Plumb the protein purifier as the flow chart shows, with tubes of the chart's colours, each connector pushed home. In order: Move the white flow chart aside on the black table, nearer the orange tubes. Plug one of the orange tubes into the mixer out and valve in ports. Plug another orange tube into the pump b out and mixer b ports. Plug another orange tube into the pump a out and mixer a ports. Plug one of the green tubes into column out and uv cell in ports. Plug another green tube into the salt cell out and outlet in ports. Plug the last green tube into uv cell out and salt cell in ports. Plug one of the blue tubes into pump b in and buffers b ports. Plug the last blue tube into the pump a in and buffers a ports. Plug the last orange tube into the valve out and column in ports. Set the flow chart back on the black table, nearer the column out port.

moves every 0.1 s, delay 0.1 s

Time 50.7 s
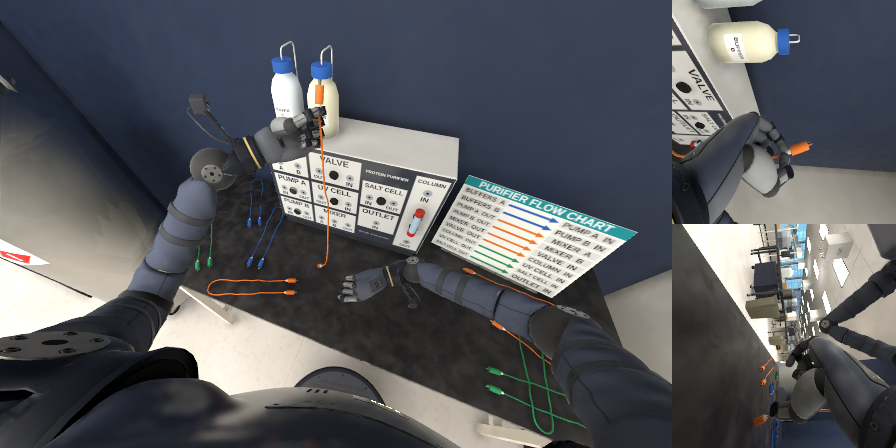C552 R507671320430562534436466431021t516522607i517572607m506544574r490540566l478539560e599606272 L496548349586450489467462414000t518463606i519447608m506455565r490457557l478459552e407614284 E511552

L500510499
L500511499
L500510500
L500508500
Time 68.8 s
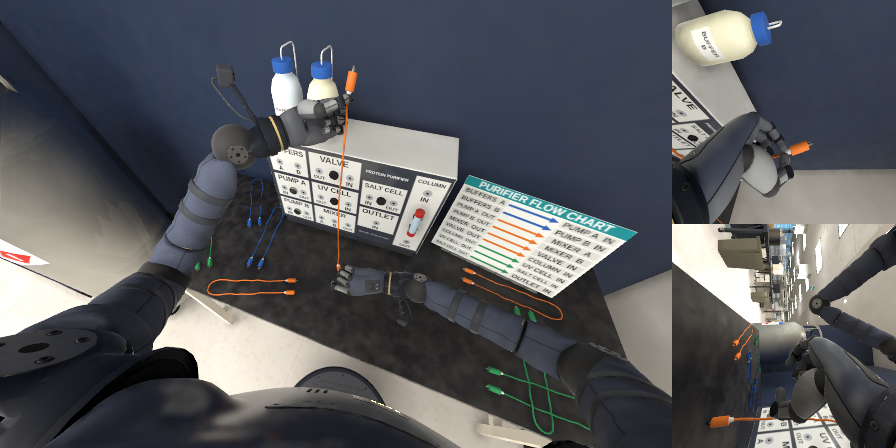C552 R505658324442552563418462456021t516522607i517572607m506544574r490540566l478539560e607610258 L509544353592463488474465410000t518463606i519447608m506455565r490457557l478459552e414608297 E511552

hold
hold
hold
hold
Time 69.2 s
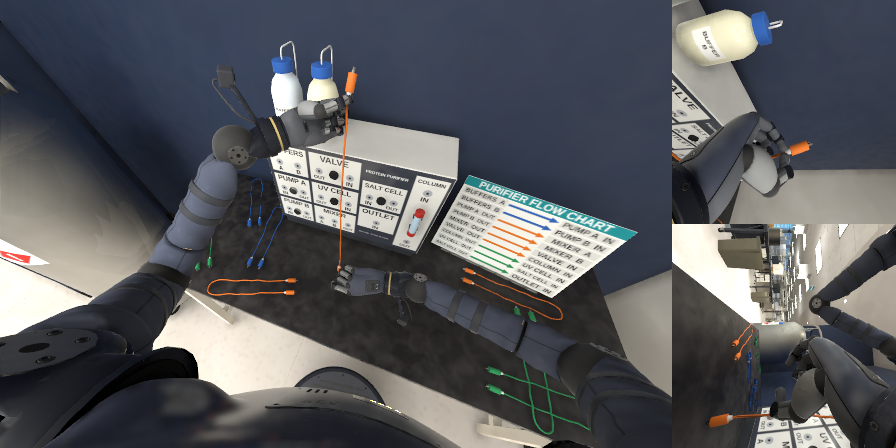C552 R505658324442552563418462456021t516522607i517572607m506544574r490540566l478539560e607610258 L509544353592463488474465410000t518463606i519447608m506455565r490457557l478459552e414608297 E511552

hold
hold
hold
hold
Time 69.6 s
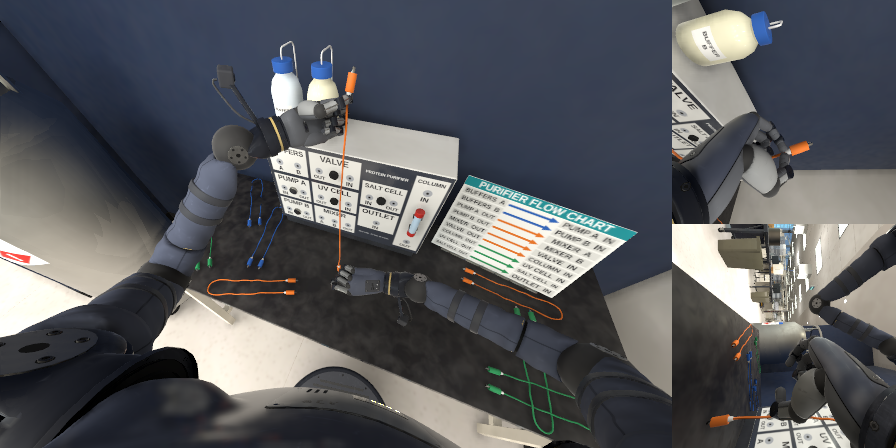C552 R505658324442552563418462456021t516522607i517572607m506544574r490540566l478539560e607610258 L509544353592463488474465410000t518463606i519447608m506455565r490457557l478459552e414608297 E511552

hold
R501506502503498499500
R503514506506496497500
R506523511508495495500
